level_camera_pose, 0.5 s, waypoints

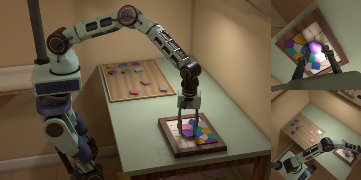R 204 850 1230, -1 100 -1, -99 0 15, 48. Base. Camera 907, -1 47 89, 100 3 0
R551713557499600499401500515048 B500500500

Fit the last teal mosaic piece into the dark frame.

R551712557500600500401500515063
